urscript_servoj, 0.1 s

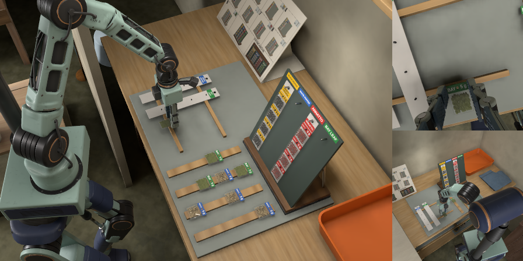R joints -61 30 -29 119 25 36 -3, 366 249 80, 0 0 -100, 31 -95 0, 36. Torso joints 383. Base. Camera 416 -723 1303, 2 60 -80, 100 -7 -3
servoj([-1.0690, 0.5267, -0.5111, 2.0816, 0.4308, 0.6313, -0.0535])
rq_move(189)
set_torso([0.383])
set_base([0.000, 0.000, 0.0000])

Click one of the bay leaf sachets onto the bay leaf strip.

servoj([-1.1923, 0.5239, -0.5047, 2.0887, 0.4253, 0.6251, 0.0870])
rq_move(198)
